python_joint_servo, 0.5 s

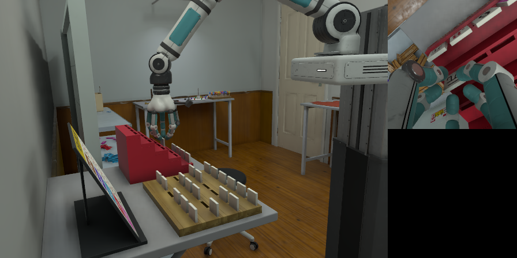R joints 5 53 89 1 38 -27, 651 -49 82, 1 1 -100, 93 37 2, 30, tips 0 -23 147, 21 -7 146, 14 18 147, -13 19 147, -21 -7 146. Torso joints 879. Camera 596 967 324, -5 -98 -22, -100 6 -3
arm.servo_j([0.088, 0.919, 1.549, 0.014, 0.656, -0.474])
arm.gripper.move(0.030)
arm.move_thumb(0.000, -0.023, 0.147)
arm.move_index(0.021, -0.007, 0.146)
arm.move_middle(0.014, 0.018, 0.147)
arm.move_ring(-0.013, 0.019, 0.147)
arm.move_little(-0.021, -0.007, 0.146)
torso.move(0.879)

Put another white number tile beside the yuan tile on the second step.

arm.servo_j([-0.025, 0.787, 1.744, 0.012, 0.595, -0.361])
arm.move_thumb(0.000, -0.022, 0.147)
arm.move_middle(0.013, 0.019, 0.146)
arm.move_ring(-0.013, 0.018, 0.147)
arm.move_little(-0.021, -0.007, 0.147)
